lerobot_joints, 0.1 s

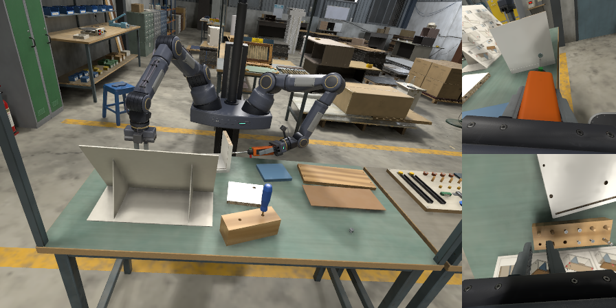R joints 9 54 -15 61 -8 60 -14, 598 -372 111, 1 0 -100, -1 100 0, 22. L joints 48 62 9 112 56 52 -15, 369 147 48, 24 -93 -27, -93 -14 -34, 42. Torso joints 590. Base. Camera 1531 -94 682, -87 7 -49, 2 99 11
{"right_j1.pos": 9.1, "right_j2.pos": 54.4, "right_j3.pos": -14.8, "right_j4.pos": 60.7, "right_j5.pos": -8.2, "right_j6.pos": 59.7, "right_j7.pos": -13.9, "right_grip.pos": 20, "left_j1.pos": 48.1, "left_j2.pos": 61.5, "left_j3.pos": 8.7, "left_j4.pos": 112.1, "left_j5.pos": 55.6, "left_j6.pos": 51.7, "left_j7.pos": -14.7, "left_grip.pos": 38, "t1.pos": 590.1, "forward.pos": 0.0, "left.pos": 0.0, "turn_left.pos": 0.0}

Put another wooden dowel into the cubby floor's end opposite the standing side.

{"right_j1.pos": 9.4, "right_j2.pos": 55.2, "right_j3.pos": -14.7, "right_j4.pos": 60.8, "right_j5.pos": -8.2, "right_j6.pos": 58.5, "right_j7.pos": -13.8, "right_grip.pos": 20, "left_j1.pos": 48.1, "left_j2.pos": 61.5, "left_j3.pos": 8.7, "left_j4.pos": 112.1, "left_j5.pos": 55.5, "left_j6.pos": 51.8, "left_j7.pos": -14.7, "left_grip.pos": 29, "t1.pos": 590.1, "forward.pos": 0.0, "left.pos": 0.1, "turn_left.pos": 0.0}
